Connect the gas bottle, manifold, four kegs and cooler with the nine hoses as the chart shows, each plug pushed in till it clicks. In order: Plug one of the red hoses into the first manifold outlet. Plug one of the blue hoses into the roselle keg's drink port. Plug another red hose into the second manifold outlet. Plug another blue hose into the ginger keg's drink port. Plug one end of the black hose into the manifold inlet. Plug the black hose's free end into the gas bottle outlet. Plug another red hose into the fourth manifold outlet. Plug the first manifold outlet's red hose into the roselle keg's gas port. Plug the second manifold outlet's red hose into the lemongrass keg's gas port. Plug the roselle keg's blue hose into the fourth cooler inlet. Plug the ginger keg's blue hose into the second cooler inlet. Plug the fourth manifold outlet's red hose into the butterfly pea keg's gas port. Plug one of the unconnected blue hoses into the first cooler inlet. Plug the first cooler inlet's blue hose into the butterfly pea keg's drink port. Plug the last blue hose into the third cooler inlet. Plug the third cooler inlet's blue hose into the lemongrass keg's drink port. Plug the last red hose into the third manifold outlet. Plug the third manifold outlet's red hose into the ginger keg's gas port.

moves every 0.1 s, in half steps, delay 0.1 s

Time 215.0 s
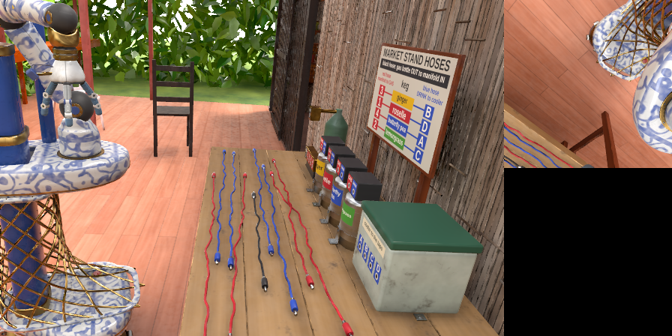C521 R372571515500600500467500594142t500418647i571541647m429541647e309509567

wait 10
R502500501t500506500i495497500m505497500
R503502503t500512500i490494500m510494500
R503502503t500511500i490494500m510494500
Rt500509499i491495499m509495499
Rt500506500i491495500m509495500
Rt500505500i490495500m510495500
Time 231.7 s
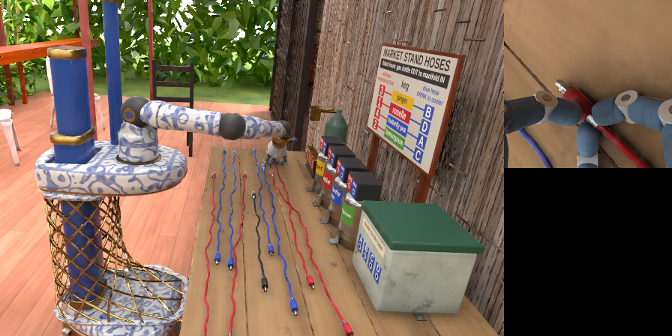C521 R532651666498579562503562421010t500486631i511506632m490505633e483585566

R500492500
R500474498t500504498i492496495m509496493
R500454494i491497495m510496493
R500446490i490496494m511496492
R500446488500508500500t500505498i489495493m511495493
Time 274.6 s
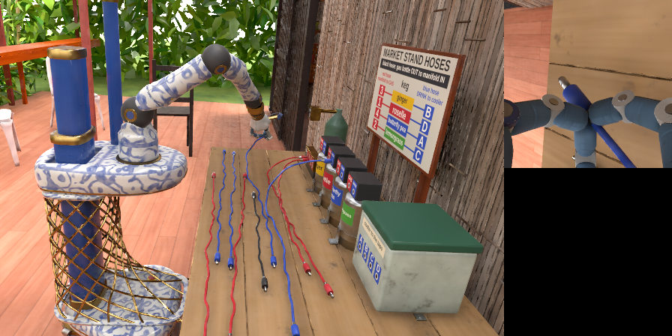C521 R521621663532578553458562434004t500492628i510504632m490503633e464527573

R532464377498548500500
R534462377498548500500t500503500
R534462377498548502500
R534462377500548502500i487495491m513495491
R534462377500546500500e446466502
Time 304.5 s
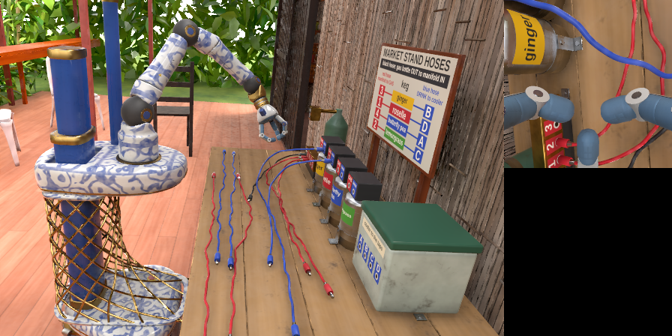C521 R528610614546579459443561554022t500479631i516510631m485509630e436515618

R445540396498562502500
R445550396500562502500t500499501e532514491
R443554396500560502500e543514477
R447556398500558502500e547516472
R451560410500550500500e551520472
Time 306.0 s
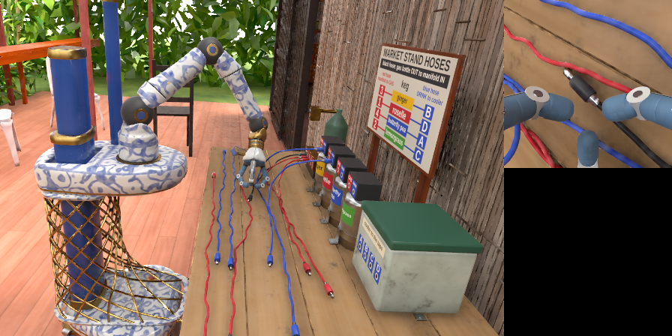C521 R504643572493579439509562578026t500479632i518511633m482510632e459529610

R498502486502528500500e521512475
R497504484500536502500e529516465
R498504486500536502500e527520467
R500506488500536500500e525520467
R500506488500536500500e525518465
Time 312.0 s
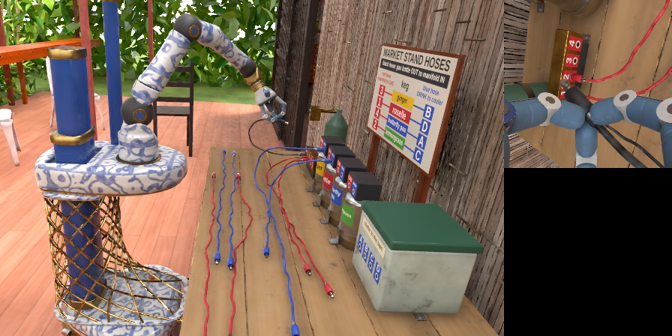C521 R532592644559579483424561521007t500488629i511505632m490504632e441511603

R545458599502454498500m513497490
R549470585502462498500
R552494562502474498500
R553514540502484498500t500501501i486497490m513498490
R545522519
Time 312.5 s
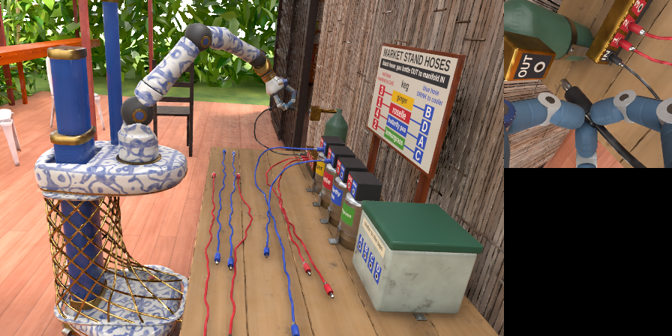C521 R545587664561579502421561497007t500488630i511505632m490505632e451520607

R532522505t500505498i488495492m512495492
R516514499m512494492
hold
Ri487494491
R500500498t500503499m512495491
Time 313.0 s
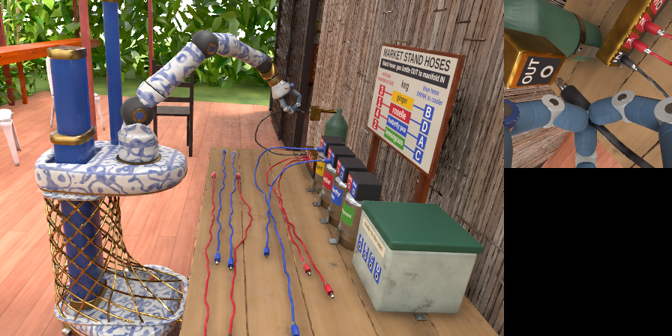C521 R549590665562579503421562497004t500491628i511503632m490503632e454523608

Rt500502500
hold
Rt500502500i487495491m513495491
hold
R506502502
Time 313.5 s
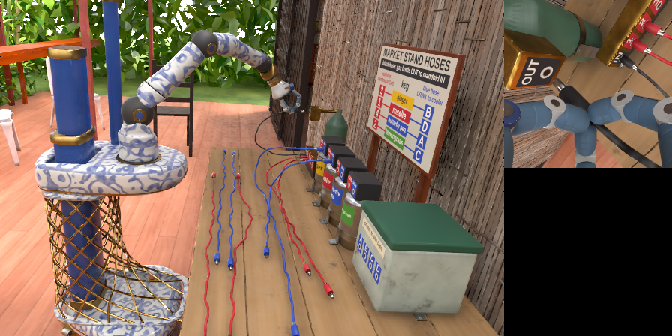C521 R549590665562579503421562497003t500492628i510503633m490503633e454523608

R516506505
R522510507
R522512507
R518508505
R512508506
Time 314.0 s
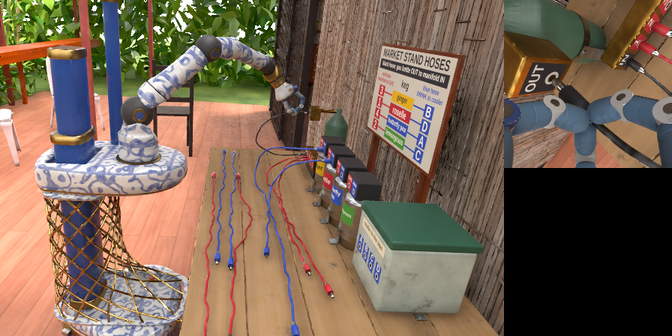C521 R554593667561579503421561497003t500492628i510503633m490503633e457527609

R508506506
R508506504
R508504502
R506504502
R504502502
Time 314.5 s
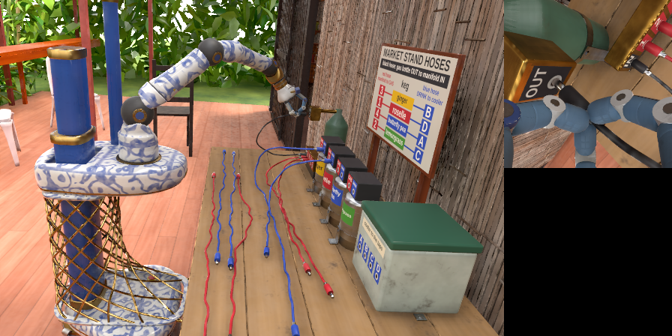C521 R556594668562579503421562497003t500492628i510503633m490503633e460530611

R506500500
hold
hold
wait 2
R506500498
R512498498
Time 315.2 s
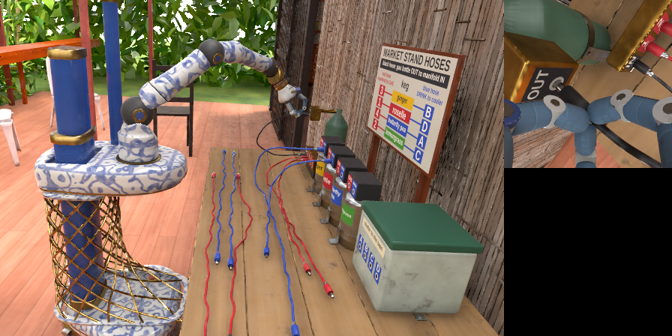C521 R557594668562579503421562497003t500492628i510503633m490503633e460530611

R516498497
R520498497t500503500i486495490
R520502497
R522500497
R524502495m514493490
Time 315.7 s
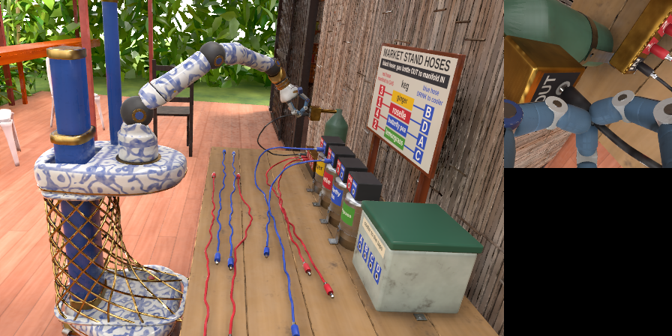C521 R559594668561579503421561497003t500494628i510505633m490505633e462533612

R524502495
R524502495
R522502495
hold
hold
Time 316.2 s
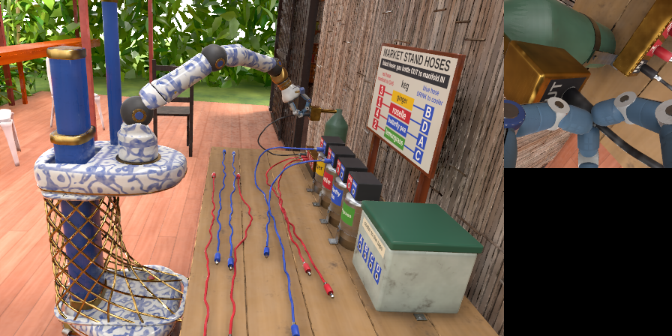C521 R561594668561579503421561497003t500495628i510506633m490507633e463535612

Ri486491490
R514502494t500499500i488492491m512492491
R504502494t500492503i497498495m503497495
R498500494t500484506i507504499m493504499
R496500494t500482505i511507500m490506500
R494500496t500483504i512507501m490507500
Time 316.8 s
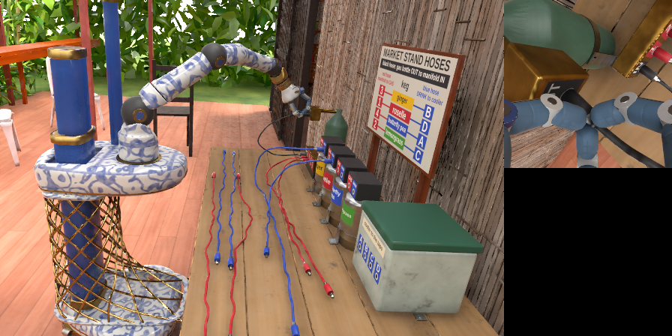C521 R561594668562579503422562497013t500486631i512507631m487507632e462533612

R494498498i507504501
R494498498t500492502m497502500
R494498498t500494502
R494498498
R494492500t500499501m501499500
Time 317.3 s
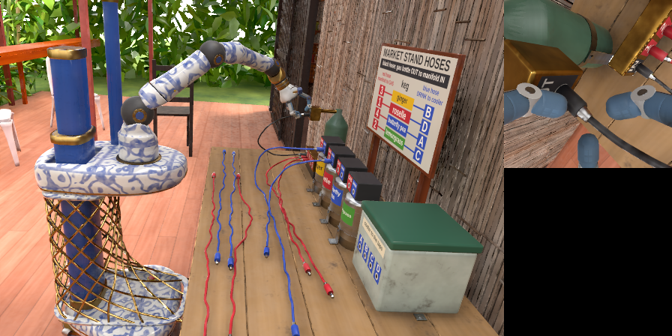C521 R558594667562578503422562497035t500472633i521512633m479513633e461531611

R492480500t500503500
R488466498t500504499
R478456489500498502500
R463454475500494500500t500502499
R449466456500482500500
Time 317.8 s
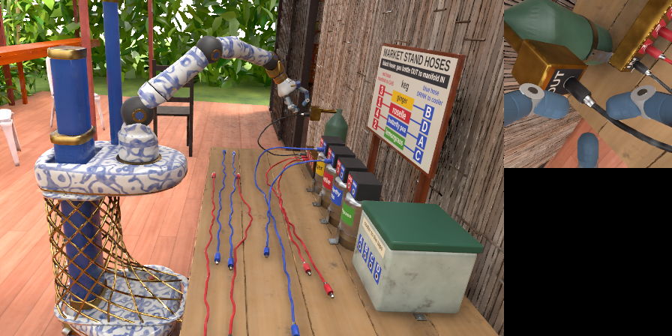C521 R553585665562579504422562496032t500475633i521512633m480512632e456524607

R434484438500470500500
R424504422498458502500i499500500
R419524415498448502500t500502499i496498498m504498498
R421542416498442502500t500502500i498499500m502499500
R429554422500442502500t500501499i498498499m502499499
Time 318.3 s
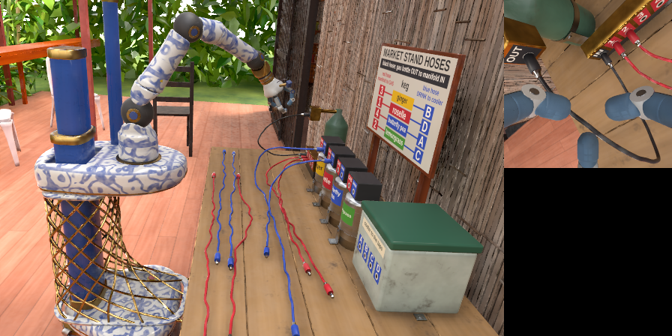C521 R536587648557578524428562470029t500477632i519512632m481511632e442509588

R438564428500442502500t500504498i495496497m505497497
R442570432500442502500t500500501i500499500m501500500e531548345
R446568434500440502500t500503499i496498498m504498498e542580325
R448566434502440502500t500500501i502502502m498501502
R446566436502442502500t500500501
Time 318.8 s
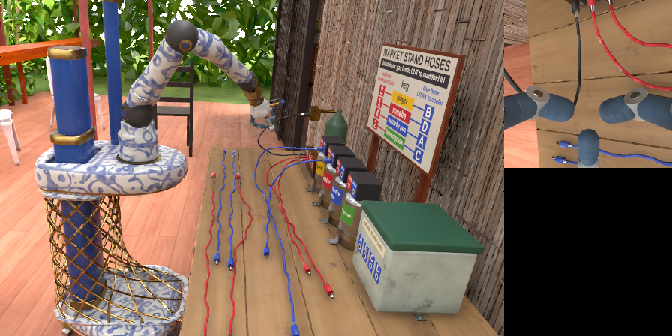C521 R517605630535579550456561434021t500480631i516509630m485509630e444520545

R444570438502442502500
R444574436500442502500m498501501
R444576434500442502500
R444576438500446502500
R446576444500452500500
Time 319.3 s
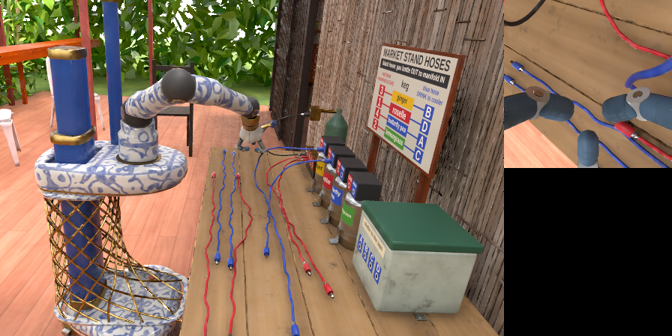C521 R500624613505579561494562421026t500479633i518511632m482510632e445553517

R457572453500460502500
R469568465498468502500
R481560479498480502500
R490548490e508524500
R496534496e506510502
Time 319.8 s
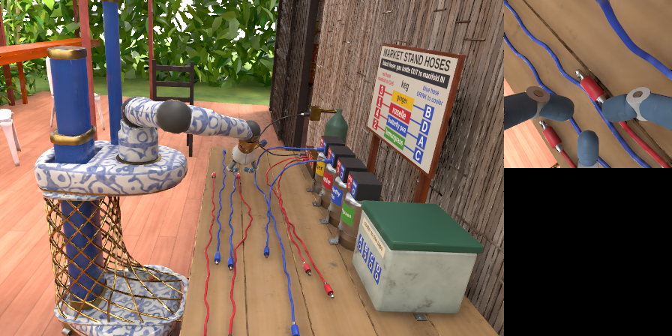C521 R492640606490579561512562422026t500479633i518511632m482511632e444568512

R498516498500498500500
hold
hold
hold
R499502522498508500500t500498500i502501500m498501500
R495506542498514500500
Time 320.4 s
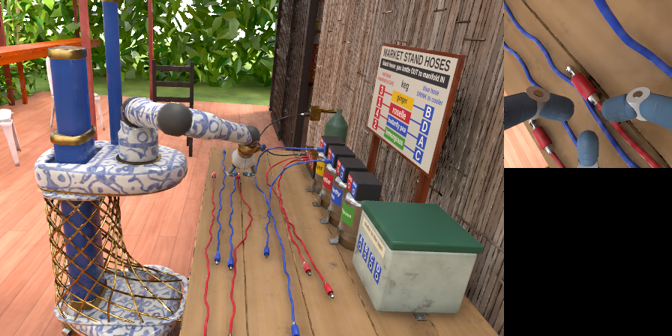C521 R492642605489578561513562423026t500479633i518511632m482511632e445568512

R492514552500518500500
R492518548500520498500
R495522534500514498500
R499524518
R512516506500502500500
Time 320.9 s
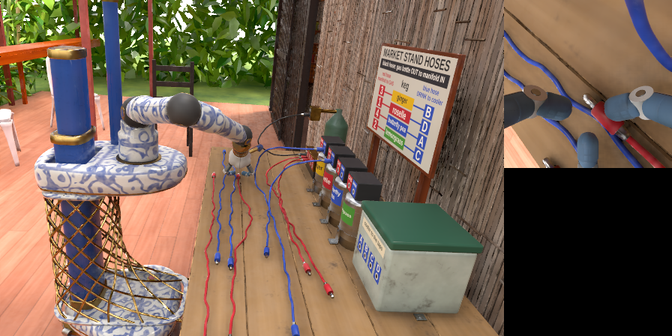C521 R491647617498579561502561421030t500477633i520512632m480512632e451563518

R526506499500502500500
R532500499
R532498501
R532498501
R530500501
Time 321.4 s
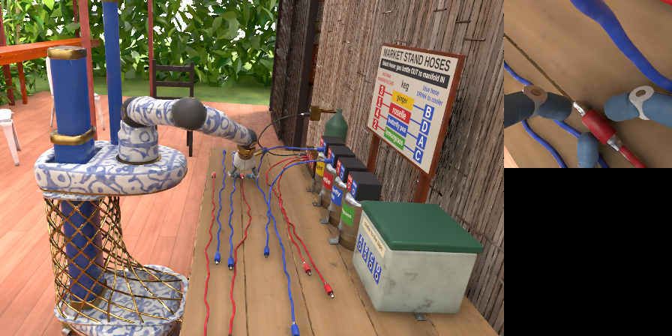C521 R498649617499579561501561421030t500477633i520512632m480512632e455567519

R518506499
R506510500
R500510500
R500506500
R500504500
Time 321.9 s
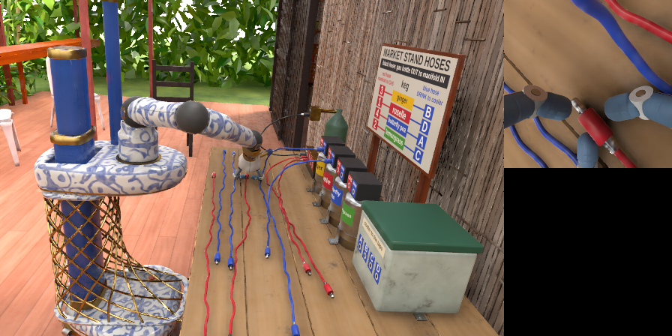C521 R501650617499579561501561421030t500477633i520512632m480511632e456569520

hold
R500502500i500500501
Rm501501501
R500502498500502500500
R495502480500510500500m501502501
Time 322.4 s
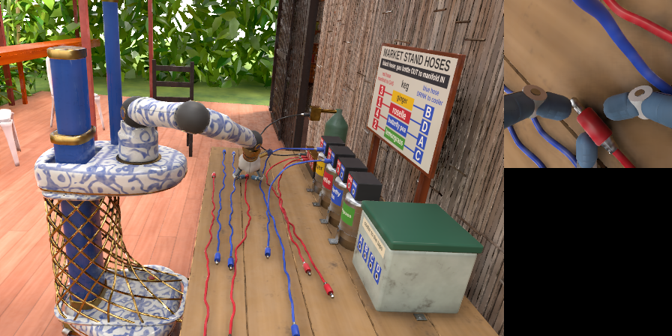C521 R501650617499579561501561421029t500477633i520511633m480511632e456568520

R493502464500518500500
R493502470502514500500i500502501
R498502488502506500500
Rm499503501
Rt500503500i497500500m502500501
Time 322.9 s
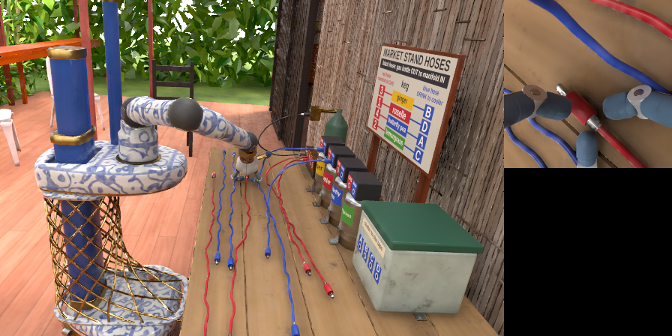C521 R500650612505579561493561421028t500477633i520510633m481510632e451566517

R500504500t500505500i495498500m504499501
Rt500505500m505498500
R500504500t500504500i495498500m505498500
Rt500504500i495498500m505498500
Rt500504500i495498500m505498500
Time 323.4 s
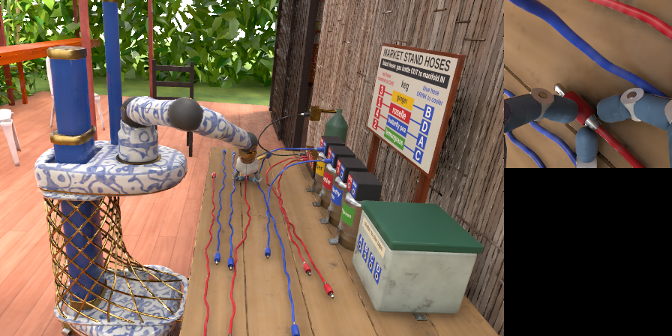C521 R500651612505579561493561421018t500483633i515508633m485507633e451566517

Rt500499500i495498500m505498500
Ri495497500m501501500
Ri495497500
Rt500502499i498499498m503499498
Rt500505497i494497495m508497495
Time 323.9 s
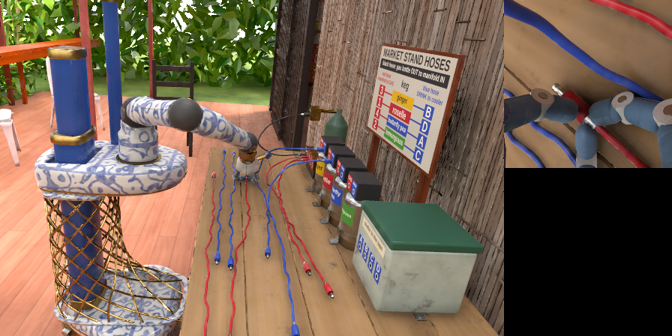C521 R500651612505579561493561421012t500482633i509504634m487506633e451566517

Rt500506497i494497494m509496495
Rt500504498i495498496m507497496
hold
R500504502t500502500
hold
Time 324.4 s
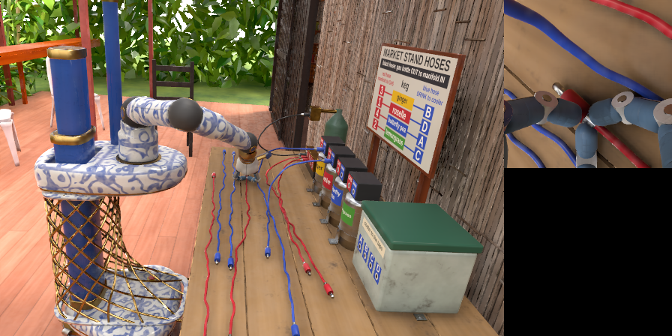C521 R500651612505579561493561421009t500486630i509504633m488505633e451566517

hold
hold
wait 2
R500492498
R500478496498500500500
R502462496m507498496
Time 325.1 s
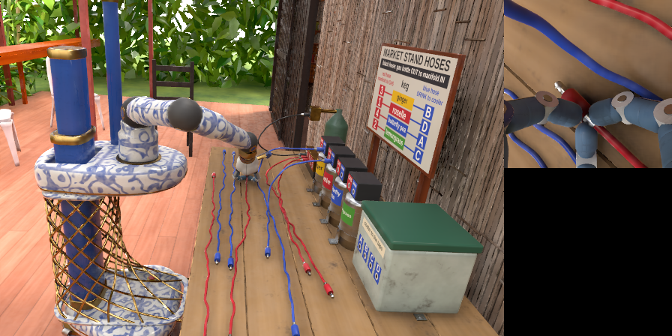C521 R500650612505579561493561421008t500486631i510504633m489505633e451566517

R504450502t500502500i493497496m508497496
R513442518t500503499i492497495m508497495
R523440539500502500500i491496494m509496494
R534450561502512500500t500504498i490496493m510496493
R538464571502526500500
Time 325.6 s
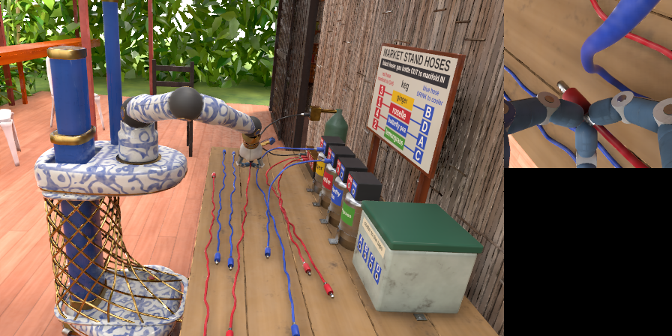C521 R505635619507580560491561421007t500487630i510504633m489505633e453556522

R540474567500542500500m511495493e529404585
R540480557500552498500t500504498i488495491m512495492e516374614
R541484541502556498500t500505498i487494491m513494491e502366636
R545486525502558498500i486495490m514495491e489372658
R548488508500560498500
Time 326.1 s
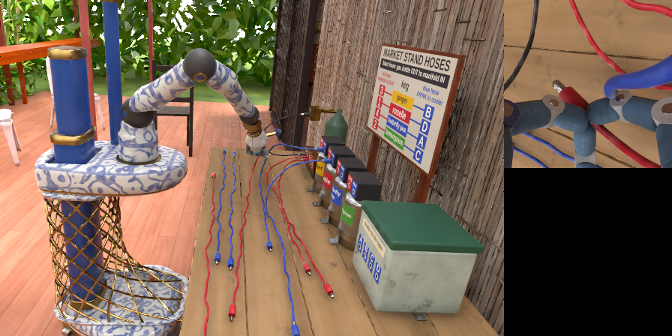C521 R516631631529580553461560431003t500491628i510502633m490503633e458534544

R550488496500560498500t500503500
R552488484500560498500m514495490
R553490478498560498500
R555492476498560498500t500503499i485495489
R555494474498560496500e473504645
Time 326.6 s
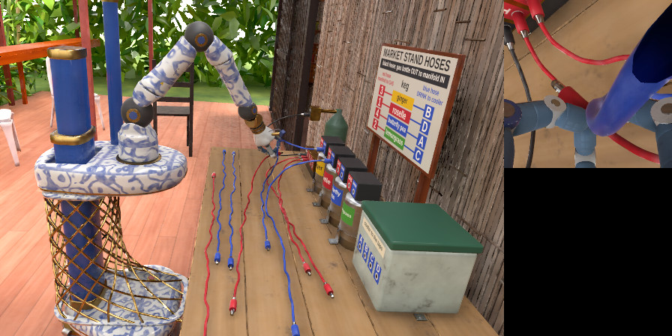C521 R529630628552580531431560460003t500492629i510502634m490503633e452516584

R559502474498560498500e480522641
R563506480498558498500
R561516482496544498500
R556522486496528498500
R544524491498514498500
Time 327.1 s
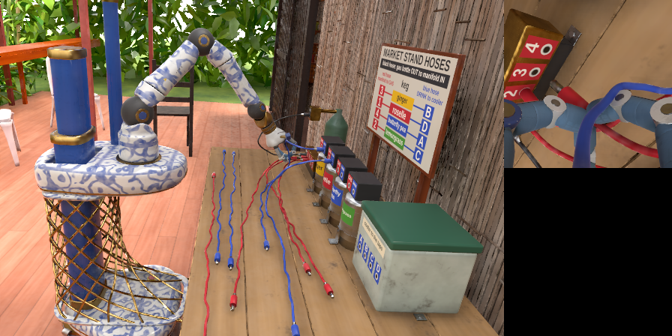C521 R545632622561579505421561494002t500492629i510502634m490503633e451522612

R530522495
R516512497t500502500i486495491m513495491
R506504498t500501500i488496492m511496492
hold
Rt500501500m512496492
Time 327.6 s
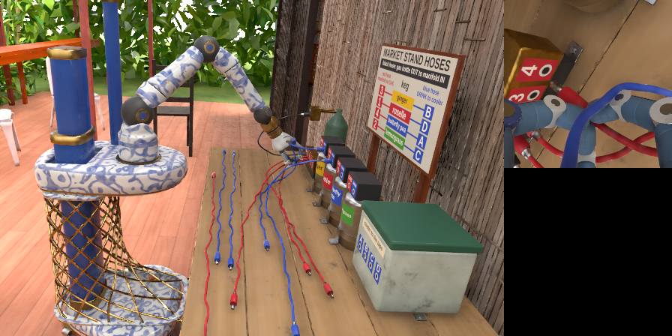C521 R550635621561579502421561497003t500492629i510502634m490503634e455528615

hold
hold
R510504500
R520510501
R524512501
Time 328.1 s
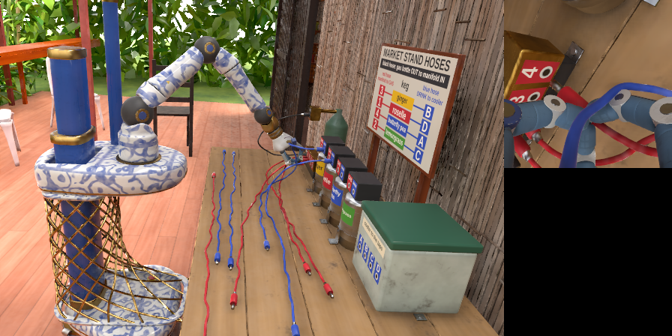C521 R553637621561579501421561497003t500492629i510502634m490503634e457529615

R518508503
R514506504
R510506504
R508504504
R506504504
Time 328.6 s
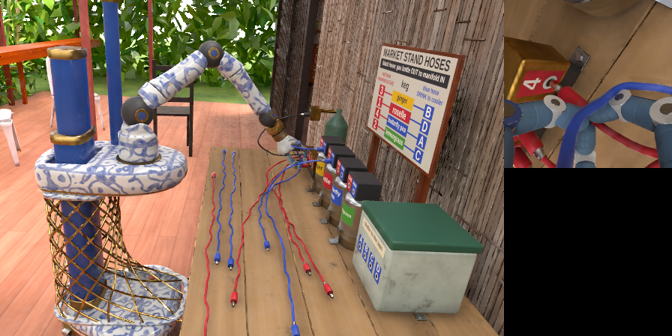C521 R556638622561579501421561497003t500492629i510502634m490503634e460532614

R506504504
R506504504
R504500504
R504496502e504500492
R504496502e504498490
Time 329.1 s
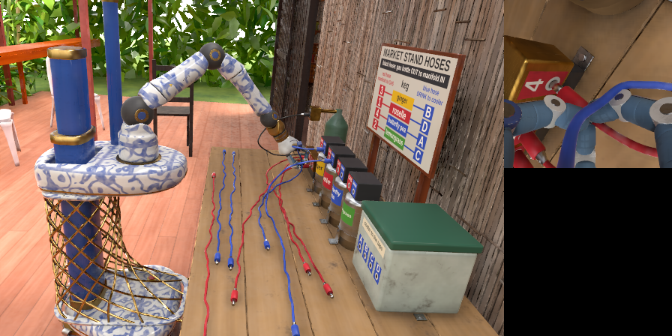C521 R558639623561579502421561497003t500492629i510502634m490503634e461533614

Re502500494
Rt500502500i486496491m513496491
Rt500503499i485495489m514495490
Rt500504498i484494488m515494489
R506500502
R510498502
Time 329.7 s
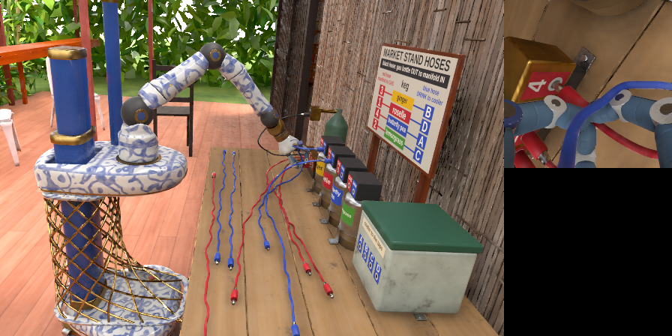C521 R558639623561579501421561497002t500493629i510502634m490503634e461533613

R516498501
R520498499
R520500499
R522496499t500503499
R524498499
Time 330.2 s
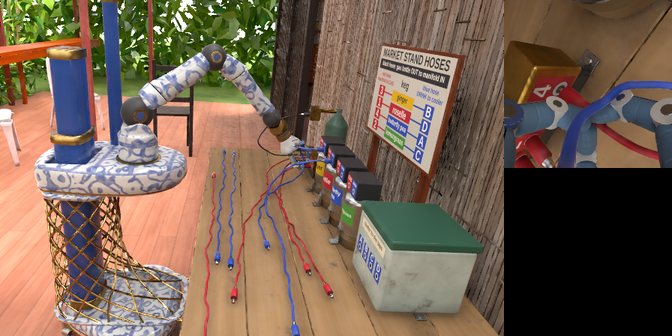C521 R560639623561579501421561497002t500494629i510504635m490504634e463534611

R524500499
R520502499
R520500499
hold
Rm516491489
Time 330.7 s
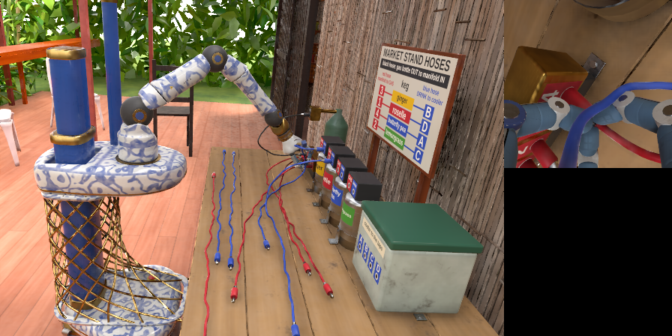C521 R562638624561579501421561497003t500495628i510506634m490506634e464535610

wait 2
R508502498t500499500i486492490m514492490
R500502498t500492502i496497494m504497494
R496502498t500484504i507504498m493504498
R494500496t500482506i511508499m490507499
R492500496t500483505i512509500m489508500
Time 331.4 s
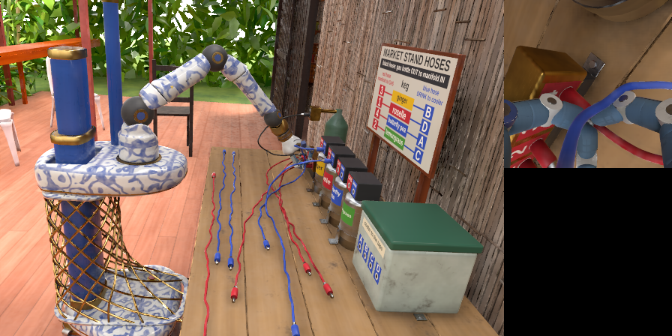C521 R561638623561579502421561497017t500482632i514508632m485508632e463534611

R494500498t500492502i508505501m493505501
R494498500i503501500m497502500
R494498500t500498500
R492494500t500500499
R490488500t500502499
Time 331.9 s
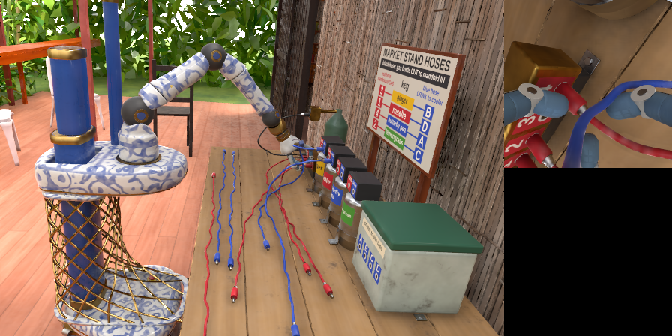C521 R559638623562579502421562497034t500474634i521512633m479512632e462533612

R484480499
R474472499
R458464501
R444464506500502500500
R426472508500510500500
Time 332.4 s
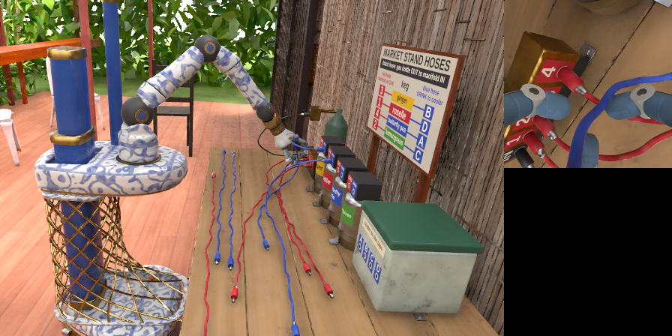C521 R550630623562579502421562497032t500476633i521512633m479512632e453525614

R414478511500520502500
R408478511500528502500
R410476509500532502500e417476547
R420476507498530500500e429478528
R430478504498526500500e438480516
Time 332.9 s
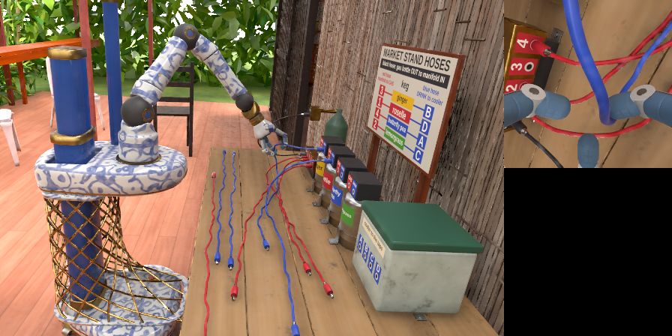C521 R530625625561579490422562514032t500476633i521512633m479512632e436519625

R442482502500522500500
R456486501500516502500
R476492501i499501500
R490498502
Ri498502500
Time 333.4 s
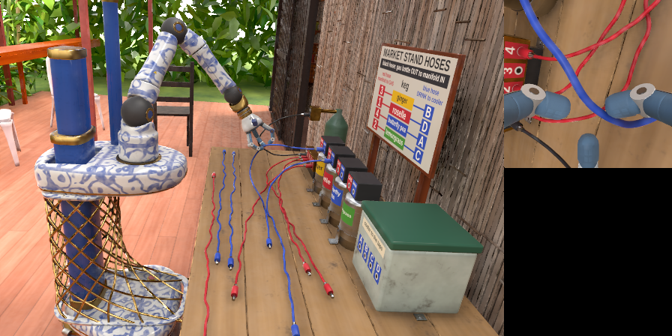C521 R518621625559579482425561524032t500476633i521512633m479512632e424514626

Ri499501500
hold
Ri500499500
hold
hold
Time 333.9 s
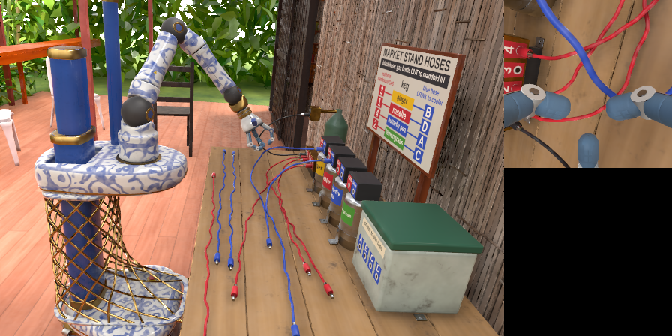C521 R518621625558579481425561524032t500476633i520512633m479512632e424514626

hold
hold
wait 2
B500496500
B499488500
B498478500
